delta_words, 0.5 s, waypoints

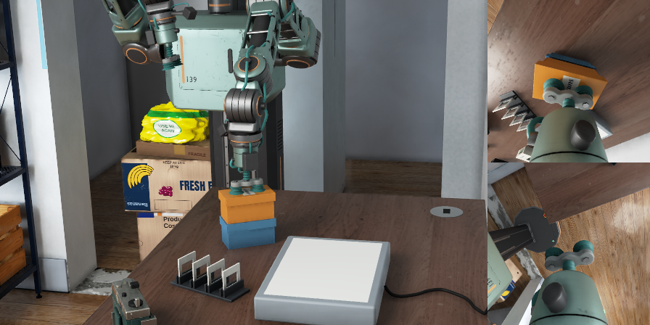R -183 316 1959, 15 99 -3, -33 2 -94, 40. L -11 542 1656, 0 100 0, 96 0 28, 40. Camera 1386, -1 28 96, 100 3 0

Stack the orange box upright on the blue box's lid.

R right 0 L right 6 up 74 away 20 tipnear 12 tipleft 3
